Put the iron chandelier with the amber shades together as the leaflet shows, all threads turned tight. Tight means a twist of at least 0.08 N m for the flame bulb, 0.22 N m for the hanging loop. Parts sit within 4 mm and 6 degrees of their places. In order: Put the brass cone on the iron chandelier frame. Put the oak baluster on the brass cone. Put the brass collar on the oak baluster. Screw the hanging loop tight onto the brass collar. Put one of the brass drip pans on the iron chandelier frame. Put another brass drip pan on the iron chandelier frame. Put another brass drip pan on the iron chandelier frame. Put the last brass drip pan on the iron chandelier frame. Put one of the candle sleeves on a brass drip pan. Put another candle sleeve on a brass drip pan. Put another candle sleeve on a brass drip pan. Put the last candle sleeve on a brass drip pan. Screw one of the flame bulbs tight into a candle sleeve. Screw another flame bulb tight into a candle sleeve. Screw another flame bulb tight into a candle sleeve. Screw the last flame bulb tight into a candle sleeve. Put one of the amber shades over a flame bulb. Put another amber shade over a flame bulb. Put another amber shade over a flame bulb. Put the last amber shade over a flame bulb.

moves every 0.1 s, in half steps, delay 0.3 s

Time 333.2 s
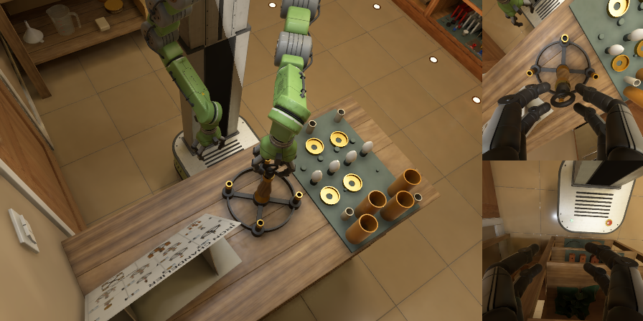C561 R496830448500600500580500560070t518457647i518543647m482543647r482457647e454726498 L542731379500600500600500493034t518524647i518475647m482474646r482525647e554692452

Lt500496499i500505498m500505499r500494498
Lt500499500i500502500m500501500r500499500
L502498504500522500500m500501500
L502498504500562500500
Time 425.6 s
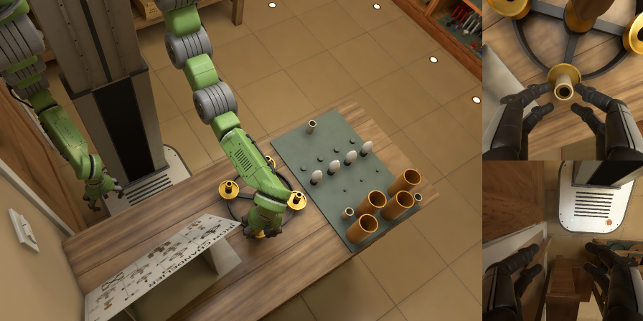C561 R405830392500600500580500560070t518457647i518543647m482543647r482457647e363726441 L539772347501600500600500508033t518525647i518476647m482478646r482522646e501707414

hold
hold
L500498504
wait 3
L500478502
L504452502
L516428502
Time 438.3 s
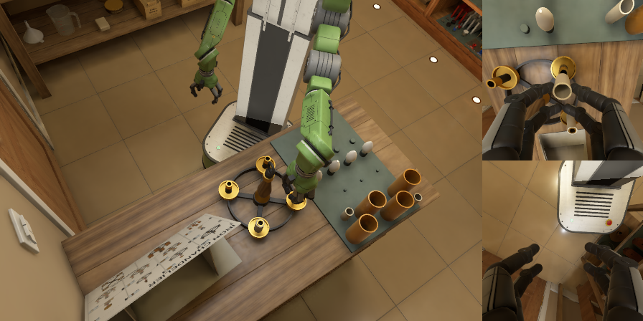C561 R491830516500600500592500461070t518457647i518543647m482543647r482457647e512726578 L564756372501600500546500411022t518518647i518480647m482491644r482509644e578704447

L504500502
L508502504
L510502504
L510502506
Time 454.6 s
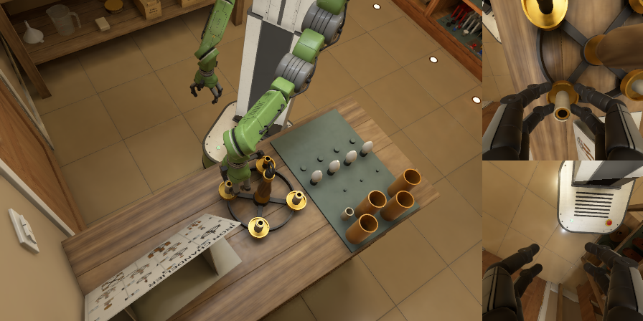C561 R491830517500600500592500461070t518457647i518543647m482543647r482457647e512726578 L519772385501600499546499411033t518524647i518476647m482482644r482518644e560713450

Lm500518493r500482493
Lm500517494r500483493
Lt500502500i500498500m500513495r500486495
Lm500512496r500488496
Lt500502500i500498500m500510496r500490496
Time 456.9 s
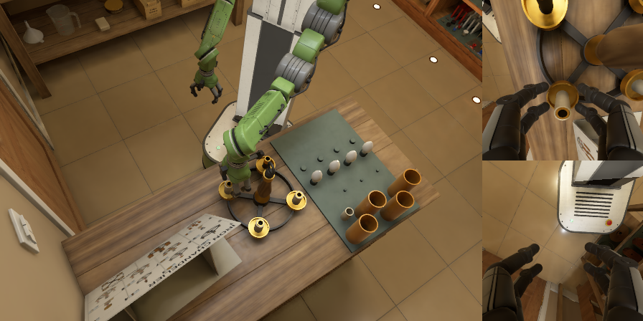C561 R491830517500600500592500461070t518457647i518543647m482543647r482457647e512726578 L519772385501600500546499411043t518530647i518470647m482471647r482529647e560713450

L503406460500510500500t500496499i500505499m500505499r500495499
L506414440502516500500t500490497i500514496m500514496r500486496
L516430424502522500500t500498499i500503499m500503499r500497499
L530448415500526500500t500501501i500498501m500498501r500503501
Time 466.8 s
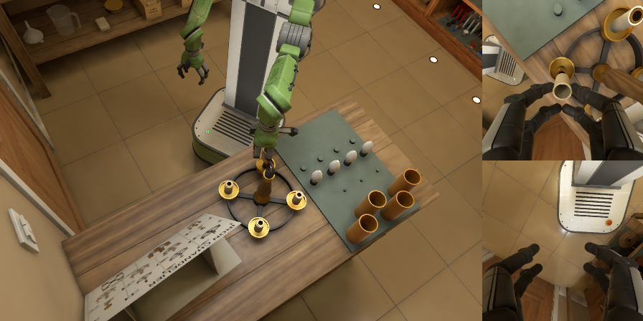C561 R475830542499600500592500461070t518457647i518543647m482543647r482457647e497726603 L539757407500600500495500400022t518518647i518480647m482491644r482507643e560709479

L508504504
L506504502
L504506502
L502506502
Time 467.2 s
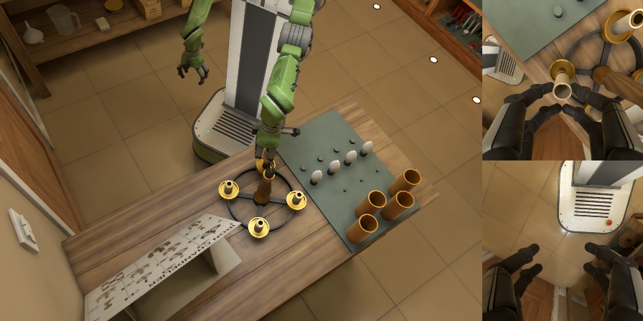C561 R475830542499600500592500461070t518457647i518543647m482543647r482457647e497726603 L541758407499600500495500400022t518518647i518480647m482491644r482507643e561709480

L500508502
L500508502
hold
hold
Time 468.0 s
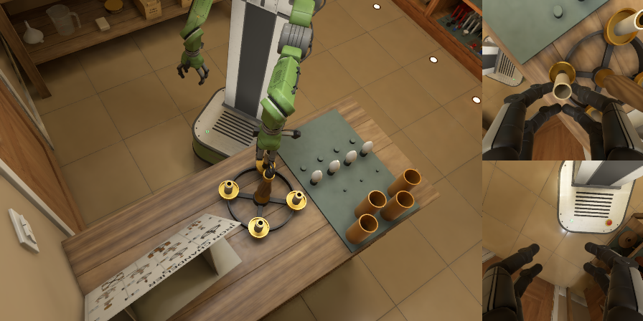C561 R475830542499600500592500461070t518457647i518543647m482543647r482457647e497726603 L542760407499600500495500400022t518518647i518480647m482491644r482507643e561710480

L502532502
L502522502t500494498i500508498m500499500
L500512504t500498499i500503499m500499500
Lt500501500i500499500r500501500
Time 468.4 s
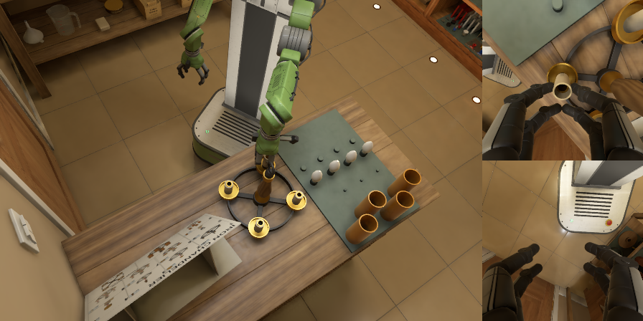C561 R475830542499600500592500461070t518457647i518543647m482543647r482457647e497726603 L542767407499600500495500400022t518518647i518480647m482491644r482507643e561714481

Lt500501500i500499500m500499500r500502500
Lt500502500i500498500m500498500r500503500
Lt500502500i500498500m500497500r500503500
Lt500505500i500495500m500492501r500508501
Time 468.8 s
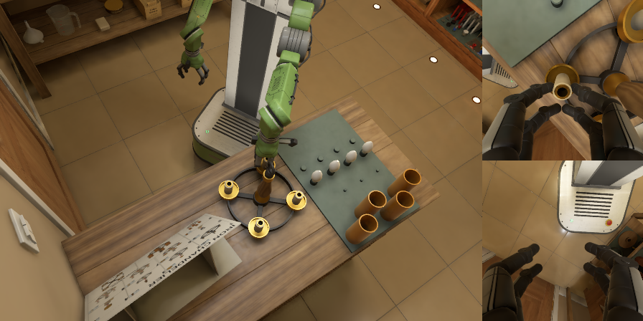C561 R475830542499600500592500461070t518457647i518543647m482543647r482457647e497726603 L542772407499600500495500400024t518519647i518479647m482491644r482507643e561715481

Li500496500m500489502r500512503
Li500499500m500490502r500512503
Lm500493502r500509502
Lm500496501
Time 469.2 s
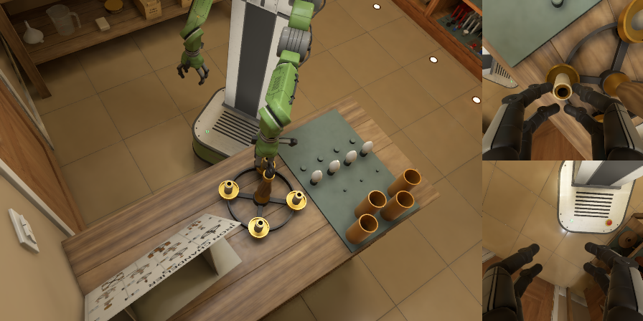C561 R475830542499600500592500461070t518457647i518543647m482543647r482457647e497726603 L542772407499600500495500400028t518521647i518477647m482489644r482510643e561715481

Lm500497501
hold
hold
L502476500
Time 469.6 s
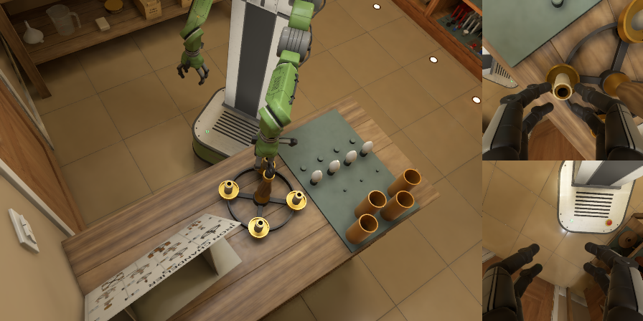C561 R475830542499600500592500461070t518457647i518543647m482543647r482457647e497726603 L542772407499600500495500400034t518525647i518475647m482477646r482523646e561715481

L510454500t500498500i500502500m500502500r500499501
L534442495t500496499i500506498m500506499r500496499
L562440490t500498500i500502500m500502500r500499501
L584448490
L596460496r500501500
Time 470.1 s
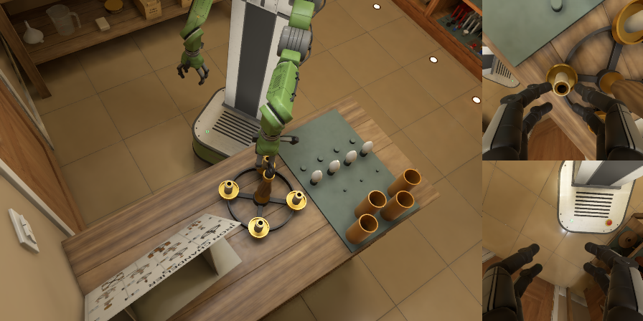C561 R475830542500600500592500461070t518457647i518543647m482543647r482457647e497726603 L543767407499600500495500400033t518525647i518476647m482476647r482524646e562713481

L600468501i500499500
L602474509m500499500
L600480515
L601482521502500498500
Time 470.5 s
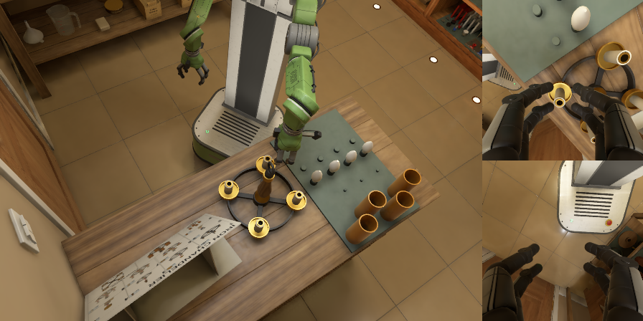C561 R475830542500600500592500461070t518457647i518543647m482543647r482457647e497726603 L556757405499600500495500400029t518523647i518478647m482479647r482523647e567709480

L599482525
L599486531
L599488533
L599490535500500498500
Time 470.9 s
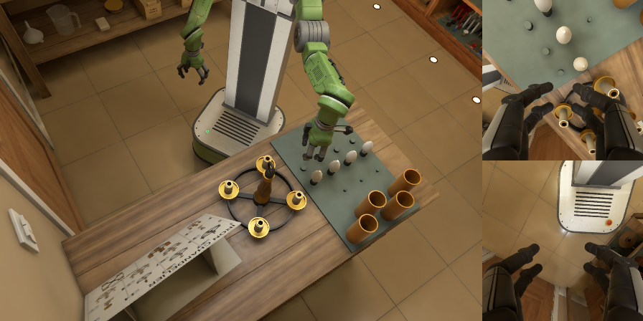C561 R475830542499600500592500461070t518457647i518543647m482543647r482457647e497726603 L581752408498600500495500400029t518523647i518477647m482478647r482522646e574706482

L597492536
L597496536
L597502536
L597508534
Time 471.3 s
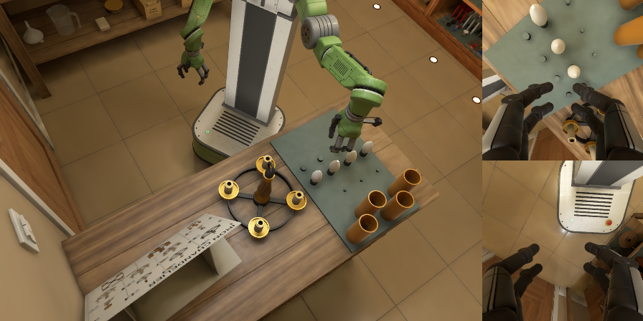C561 R475830542499600500592500461070t518457647i518543647m482543647r482457647e497726603 L602749415499600500495500400029t518523647i518477647m482478647r482522646e581704486

L593522530
L581536526
L554542517
L528540509500500496500
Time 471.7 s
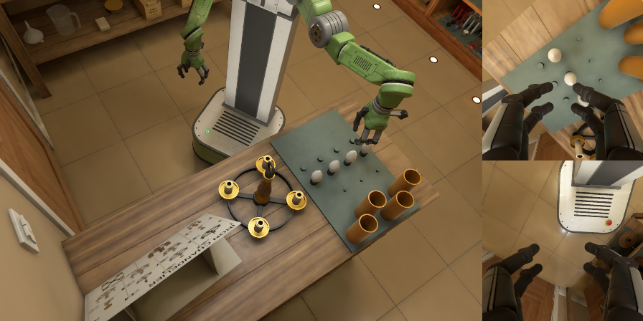C561 R475830542499600500592500461070t518457647i518543647m482543647r482457647e497726603 L624750422499600500495500400029t518523647i518477647m482478647r482522646e588703488

L510524504
L500508502
hold
hold
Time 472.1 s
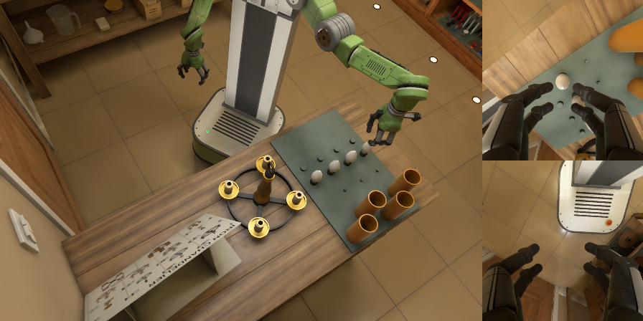C561 R476830542499600500592501461070t518457647i518543647m482543647r482457647e497726603 L637758426499600501495501400029t518523647i518477647m482478647r482522646e592706488

hold
hold
hold
hold
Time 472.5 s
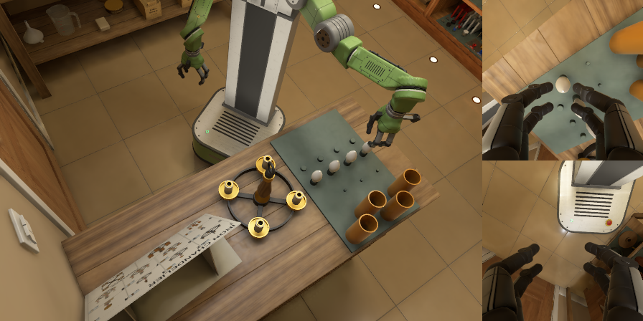C561 R475830542499600500592501461070t518457647i518543647m482543647r482457647e497726603 L637759426500600500495500400029t518523647i518477647m482478647r482522646e592707488

hold
L498512500500512500500
L498528500498522500500
L498548502498520500500
L498560502500510500500
L500554502500504500500
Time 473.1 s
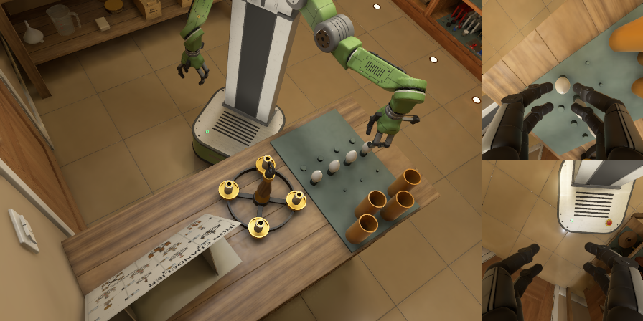C561 R475830542499600500592501461070t518457647i518543647m482543647r482457647e497726603 L637762426500600500489500401029t518523647i518477647m482478647r482522646e592707488

L500540502t500497500i500503500m500503500r500498501
L498522502t500495500i500505500m500505500r500496501
L498510502t500495500i500505500m500505500r500496500
Lt500495500i500505500m500505500r500494500
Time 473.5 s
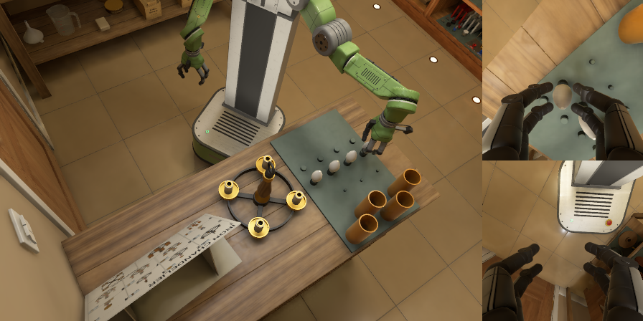C561 R475830542499600500592501461070t518457647i518543647m482543647r482457647e497726603 L637773426499600501482500402029t518523647i518477647m482478647r482522646e592711488

L498498502t500495500i500505500m500505500r500494500
Lt500495500i500505500m500505500r500495500
Lt500495500i500505500m500505500r500494500
Lt500498499i500503499m500503499r500497499
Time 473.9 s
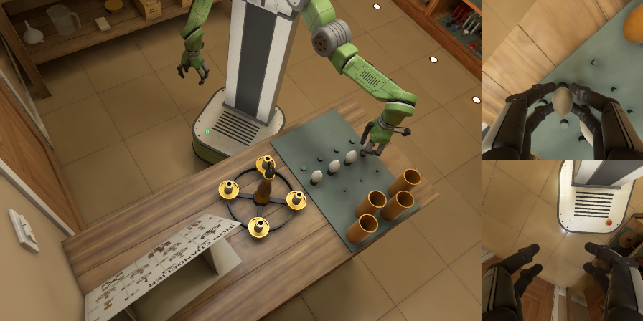C561 R475830542499600500592501461070t518457647i518543647m482543647r482457647e497726603 L637775426500600500482500402017t518516647i518483647m482483647r482517647e592712488

Lt500495498i500507497m500508497r500492497
Lt500493496i500511495m500511495r500489495
Lt500493497i500510496
L500494502r500491496
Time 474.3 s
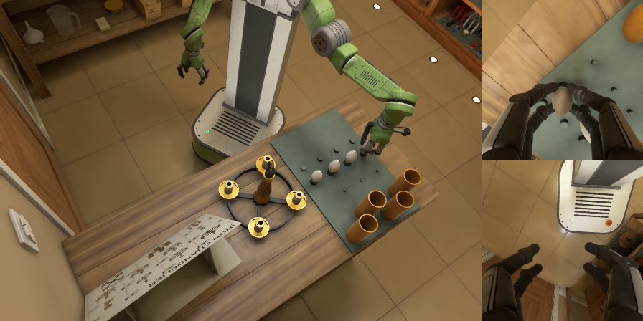C561 R475830542499600500592501461070t518457647i518543647m482543647r482457647e497726603 L637775426500600500482500402012t518514647i518486647m482485647r482515647e592712488

L498474502
L496452498
Re500500500 L489430478500494500500e504466484
L479422459500486500500
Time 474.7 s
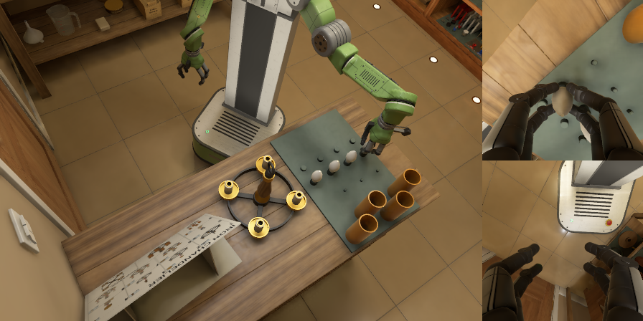C561 R475830542499600500592501461070t518457647i518543647m482543647r482457647e497726603 L637775426500600500482500402010t519512646i518487646m482487646r482513646e592712488

L466428439500476500500
L454444427500466502500
L444458425500462502500
L438466430500462500500
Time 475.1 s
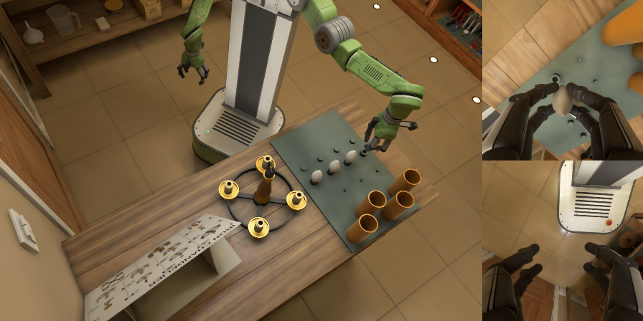C561 R475830542499600500592501461070t518457647i518543647m482543647r482457647e497726603 L634760420500600500489500401010t519512646i518487646m482487646r482513646e592706485

L432470436500464500500
L428474442500464500500
L425478448498462500500
L423478450498462500500
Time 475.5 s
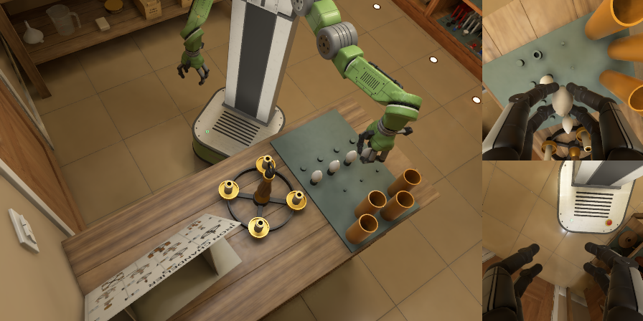C561 R475830542499600500592501461070t518457647i518543647m482543647r482457647e497726603 L622752403500600500517500401010t519512646i518487646m482487646r482513646e591701474

L421480454498462500500
L419484456498462502500
L417488460498464502500
L415490460500464500500
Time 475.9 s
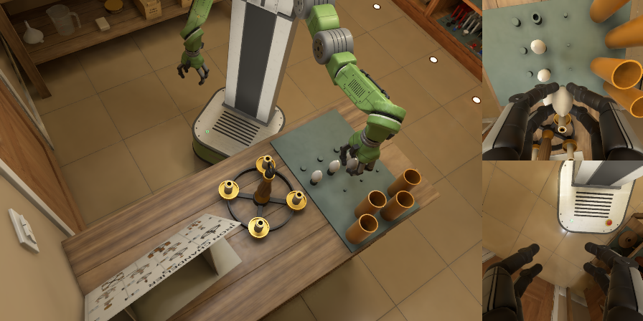C561 R475830542499600500592501461070t518457647i518543647m482543647r482457647e497726603 L608748393500600500540500409010t519512646i518487646m482487646r482513646e586699465

L415494462500462500500
L415502464498462500500
L417516466498464500500
L425530468498468500500
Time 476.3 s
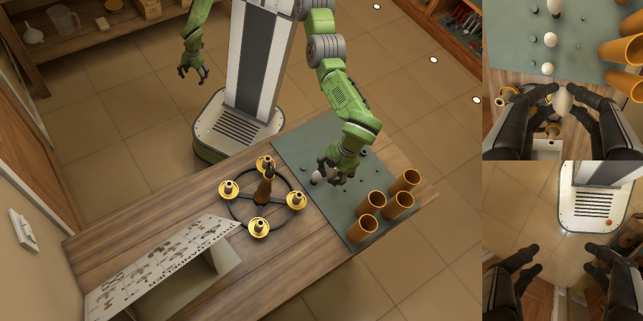C561 R475830542499600500592501461070t518457647i518543647m482543647r482457647e497726603 L588745382500600501567500426010t519512646i518487646m482487646r482513646e579697458

L447540477498480502500
L472540491498492502500
L488526498
L498508502i501509496m501508497r501492497
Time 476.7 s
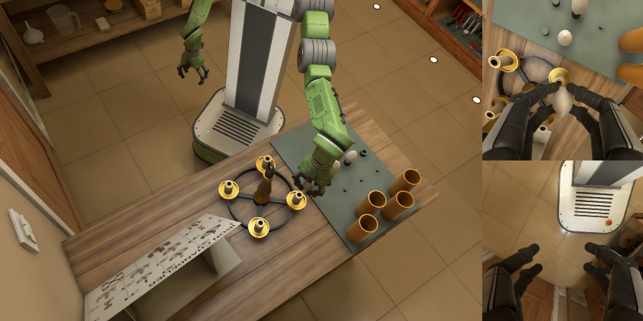C561 R475830542499600500592501461070t518457647i518543647m482543647r482457647e497726603 L571750374501600501583500444010t519512646i518487646m482487646r482513646e571695451

hold
L502498504498500500500
hold
hold
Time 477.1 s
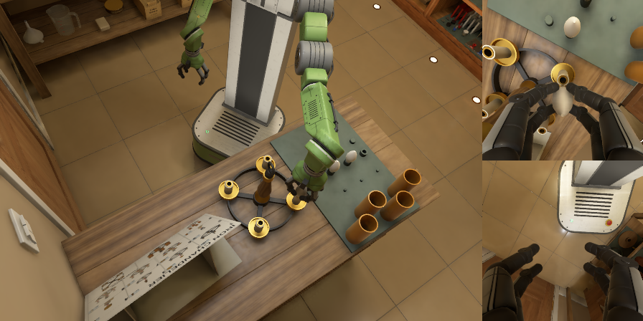C561 R475830542499600500592501461070t518457647i518543647m482543647r482457647e497726603 L569755373500600500584500446010t519512646i518487646m482487646r482513646e570696450

hold
L502500506498500498500
L504500510
L504502512498500498500
L504502512498500498500
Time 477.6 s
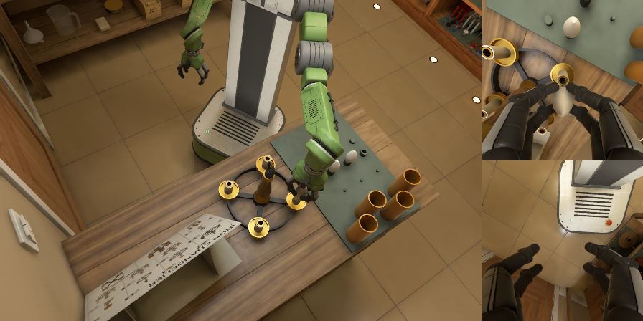C561 R475830542499600500592501461070t518457647i518543647m482543647r482457647e497726603 L569755373500600500584500446010t519512646i518487646m482487646r482513646e570697450

L504504510498500498500
L502506508498500498500
L502508506
L500508504
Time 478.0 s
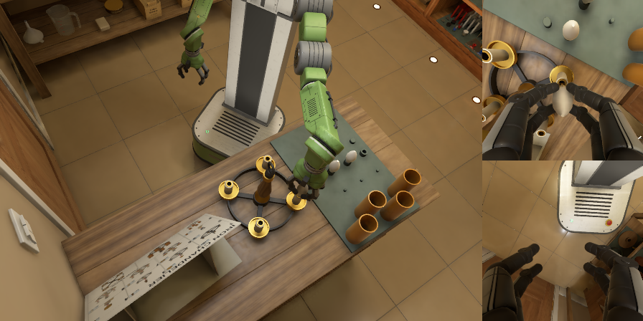C561 R475830542499600500592501461070t518457647i518543647m482543647r482457647e497726603 L570756374501600498584498446010t519512646i518487646m482487646r482513646e570699453

L500508502
L500508502
L500510502
L500508502
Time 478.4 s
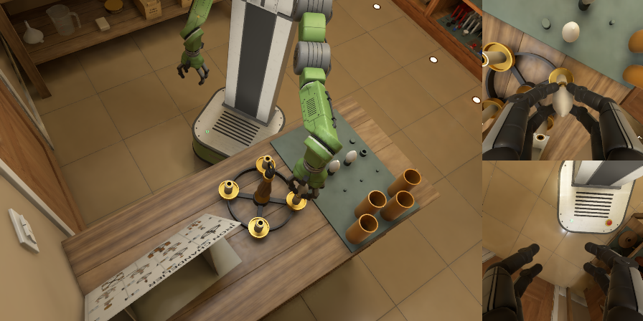C561 R475830542499600500592501461070t518457647i518543647m482543647r482457647e497726603 L570758375502600497584497446010t519512646i518487646m482487646r482513646e570701454

L500498502
hold
Li501508497m501508497r501492497
hold
